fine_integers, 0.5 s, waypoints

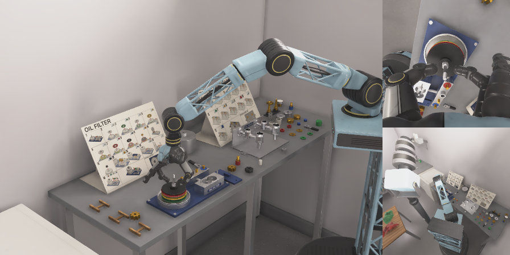R 801 434 97, 0 1 -100, 98 -18 -1, 34, tips 0 -31 158, 30 110 168, 0 27 160, -30 110 168. Base. Camera 352 2298 1209, 18 -89 -41, -98 -20 1
80149,43444,9747,-24034,-20065,-73,3433,0,-3065,15829,3034,11021,16839,0,2697,16017,-3034,11022,16834,0,0,0

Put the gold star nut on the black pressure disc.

79148,40827,15185,-23927,-20154,-20,4915,0,-3765,15829,3034,12426,15762,0,3503,16114,-3034,12363,15742,1,-1,1
